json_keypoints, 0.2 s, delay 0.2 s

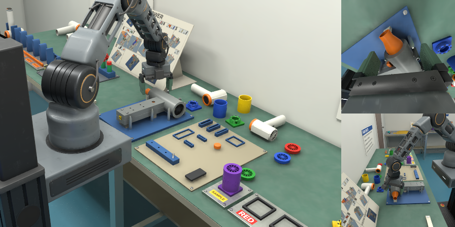R 546 175 72, 2 -1 -100, 90 -44 2, 94. Base. Camera -519 -899 787, 64 60 -48, 70 -72 4
{"arm": {"points": [543.8, 176.5, 192.1, 495.3, 199.9, 70.8, 597.1, 149.8, 73.5]}, "base": [0.0, 0.0, 0.000]}

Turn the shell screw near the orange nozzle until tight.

{"arm": {"points": [522.1, 147.8, 190.8, 473.7, 171.4, 69.7, 574.8, 121.5, 72.1]}, "base": [0.3, 0.0, -0.002]}
